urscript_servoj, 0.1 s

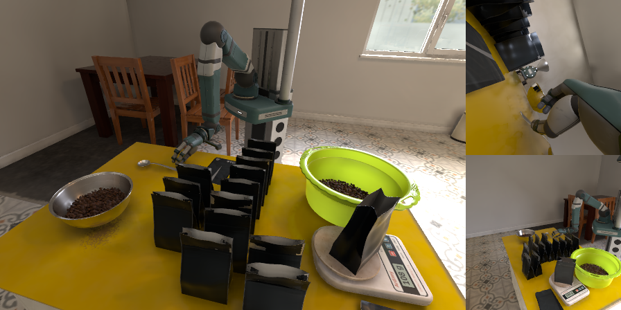R joints -29 51 131 -85 -20, 528 262 35, 73 17 -67, 48 58 66, 25, tips 15 27 124, 21 67 125, 5 66 125. Torso joints 489. Camera 728 980 487, -45 -74 -50, -86 51 3
servoj([-0.5052, 0.8838, 2.2951, -1.4760, -0.3521])
rq_move(190)
set_thumb([0.015, 0.027, 0.124])
set_index([0.021, 0.067, 0.125])
set_middle([0.005, 0.066, 0.125])
set_torso([0.489])

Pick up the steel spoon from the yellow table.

servoj([-0.5042, 0.8397, 2.3134, -1.4444, -0.3536])
set_thumb([0.015, 0.026, 0.124])
